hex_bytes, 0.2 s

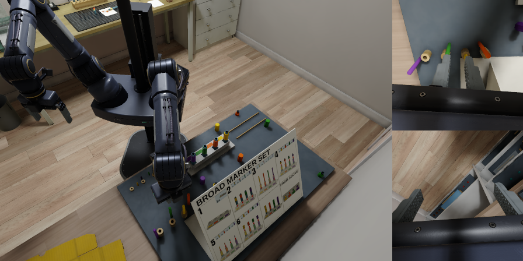R -518 649 564, 0 100 0, 100 0 -9, 110. L -66 730 297, -3 100 5, 86 0 51, 21. Base. Camera 1726, 1 78 62, 100 -2 0

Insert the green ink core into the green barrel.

80080080080080080000079C74D8957F87878DACE3800800800
